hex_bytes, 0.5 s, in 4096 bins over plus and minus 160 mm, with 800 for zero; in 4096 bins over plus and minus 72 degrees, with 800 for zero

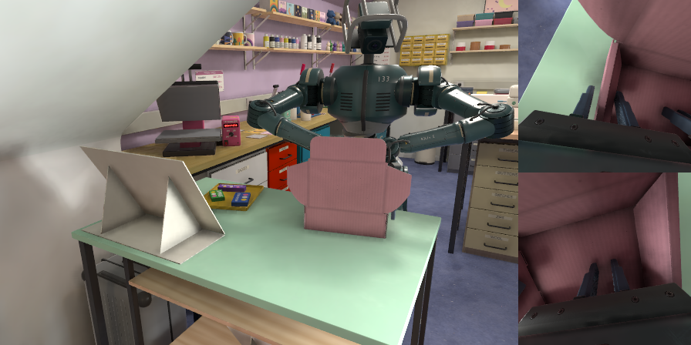R 221 468 1081, -6 98 -17, -94 0 34, 23. L 368 442 1021, -14 90 -42, -95 0 32, 37. Base. Camera 484, -1 28 96, 100 2 0

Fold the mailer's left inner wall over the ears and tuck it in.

800800800800800800C947EF7EE83D8848BE819FEE800800800
